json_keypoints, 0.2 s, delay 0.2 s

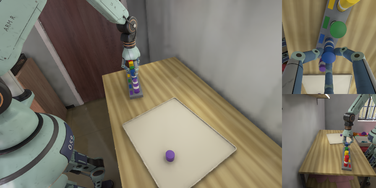R 451 293 122, -3 1 -100, 94 -35 -3, 28, tips 0 -23 146, 18 11 146, -19 10 146. Base. Camera 328 -394 551, 16 74 -66, 95 -30 -11
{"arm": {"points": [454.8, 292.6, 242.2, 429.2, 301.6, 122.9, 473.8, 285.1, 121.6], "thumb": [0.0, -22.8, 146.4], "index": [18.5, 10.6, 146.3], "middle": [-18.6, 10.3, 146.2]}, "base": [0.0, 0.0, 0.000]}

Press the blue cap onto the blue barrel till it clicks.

{"arm": {"points": [455.0, 292.4, 236.0, 436.6, 298.8, 116.5, 466.9, 287.7, 115.6], "thumb": [0.0, -14.5, 143.3], "index": [6.5, 5.5, 141.2], "middle": [-7.4, 4.2, 141.1]}, "base": [0.0, 0.1, 0.000]}
